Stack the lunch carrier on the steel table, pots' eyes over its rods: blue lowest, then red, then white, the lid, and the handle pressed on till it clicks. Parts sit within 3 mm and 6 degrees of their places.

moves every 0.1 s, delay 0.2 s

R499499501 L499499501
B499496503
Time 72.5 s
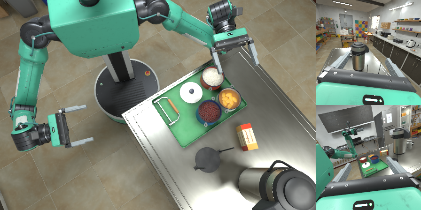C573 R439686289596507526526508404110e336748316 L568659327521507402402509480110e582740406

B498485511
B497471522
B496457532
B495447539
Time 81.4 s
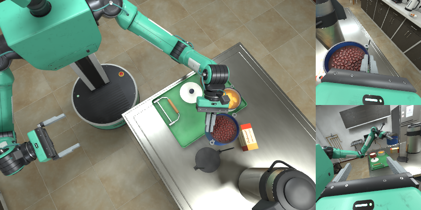C573 R424686282586507550549508413110e317748282 L549699278492558419400499510005e530729383

L495501466500511499500e489483467
L497511480500508499500e490495481
L499510493
L499502500499501499500
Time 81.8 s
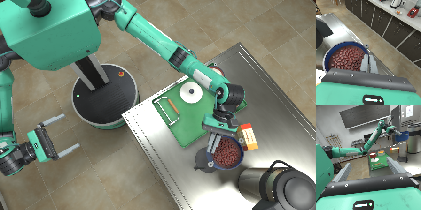C573 R424686282586507550549508413110e317748282 L547696261476558422404499529005e527721370

L499498502
hold
L499500501
L500508502499500498500
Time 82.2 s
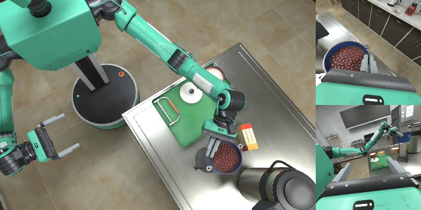C573 R424686283586507550549508413110e317748282 L547698260475557422405499531005e526721369

L501518502
L500527502
L499530501
L499526501
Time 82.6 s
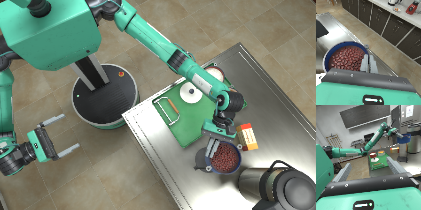C573 R424686282586507550549508413110e317748282 L548704260475557422405501531005e526726372

L499520501
L499515502
L499515502
L500520502e493512501
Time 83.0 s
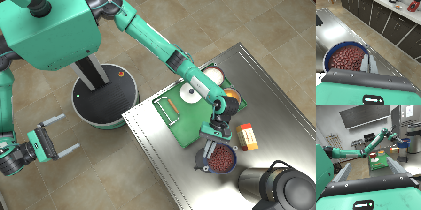C573 R424686282586507550549508413110e317748282 L548715260475557422405500531005e525731375

L499529501
L499538500
L500542501
L500546501
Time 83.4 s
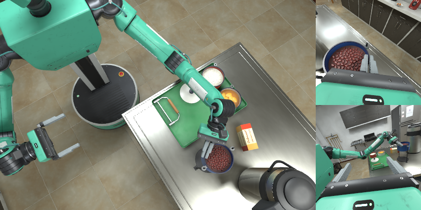C573 R424686282586507550549508413110e317748283 L548726260475557422405501531005e522738377

L499544501
L499539501e489516502
L500531501
L499520501
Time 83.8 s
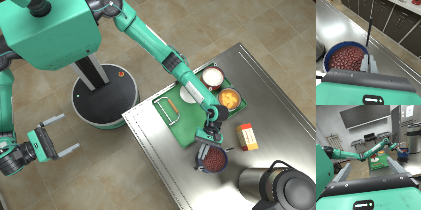C573 R424686282586507550549508413110e317748282 L548746260475557422405500531005e518745380

L499512501
L499504501
hold
hold
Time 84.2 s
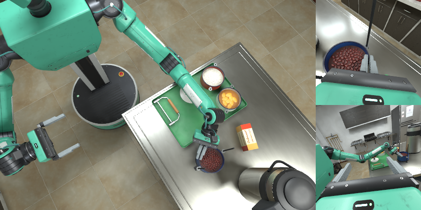C573 R424686282586507550549508413110e317748282 L548754260475557422405500531005e517747381

hold
L499501501500500500521
hold
hold
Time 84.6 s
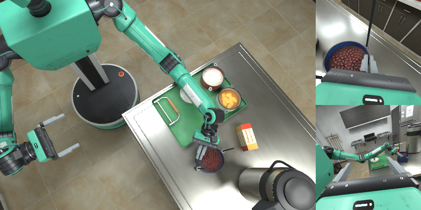C573 R424686282586507550549508413110e317748282 L548754260475557422405500531011e517747381

hold
hold
hold
L500487501
L500474504500498500500
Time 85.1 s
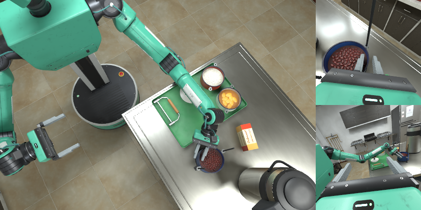C573 R424686282586507550549508413110e317748282 L548755260475557422405501531026e517748381

L503465516500493500500
L505465530500488501500
L508472544500485501500e506512536
L509482551500484500500e503515542
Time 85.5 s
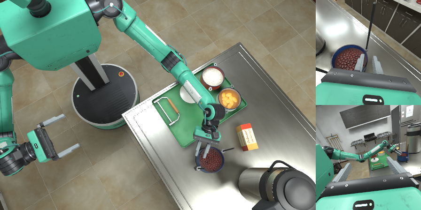C573 R424686282586507550550508414110e317748282 L549743266483557420402500521026e520747387

L510491554500484500500e502515546
L510494555500484500500e500513547
L510497555500484501500e497512547
L510500556500484500500e495511547
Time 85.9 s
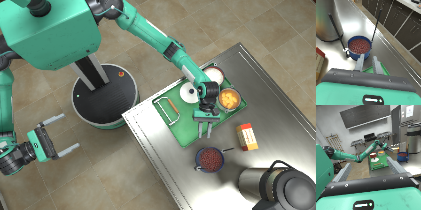C573 R424686283586507550550508413110e317748282 L553738288502557418400500498026e521753407

L510502557500484500500e492511547
L510503556500484500500e489509544
L510504556500484501500e486508543
L510506557501484501500e483509542
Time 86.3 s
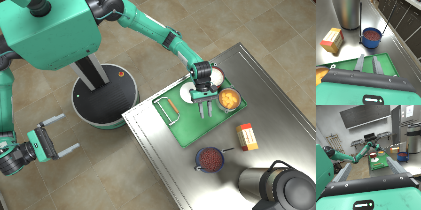C573 R424686283586507550550508413110e317748282 L558738311521557421403500474026e518758427

L510508558501484500500e480510539
L510509557501483500500
L510511555500483500500
L510512552500485500500
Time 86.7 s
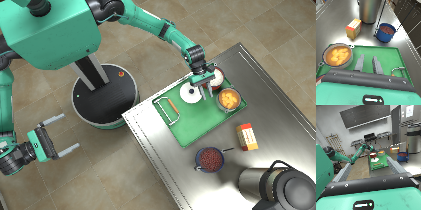C573 R424686283586507550550508413110e317748282 L562741335538558428412499452026e509762445

L508514542501488500500
L505512529501491500500
L502508515
L501503505500498500500
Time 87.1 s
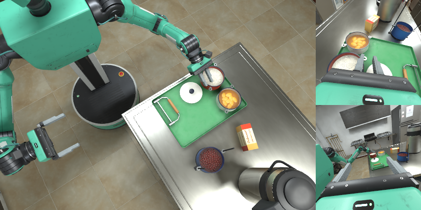C573 R424686283586507550549508413110e318748282 L565746352550558436422499438026e499766455

L500500501
hold
L499500501
L499507501
L498515501
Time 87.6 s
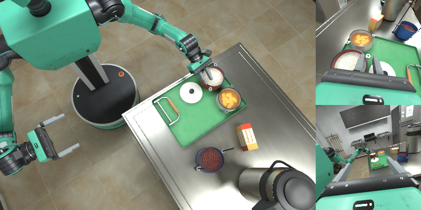C573 R424686282586507550549508413110e318748282 L565747354552558437423499436026e497766455

L498519501501499501500
L499519501
L499517501500500500500
L499512501
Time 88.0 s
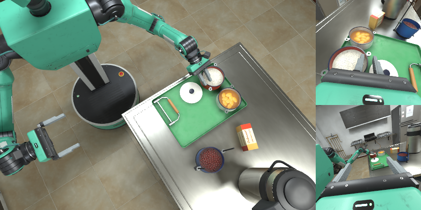C573 R424686283586507550549508413110e318748282 L565753354552559438423499436026e494768456

L499505501
hold
L499499500
L499499500500500500474
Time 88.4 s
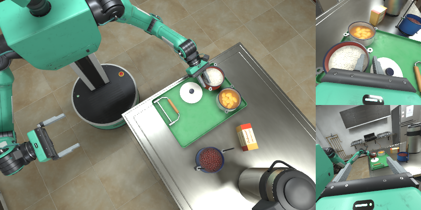C573 R424686283586507550549508413110e318748282 L565758354552558437423499436026e491769457

hold
hold
hold
hold
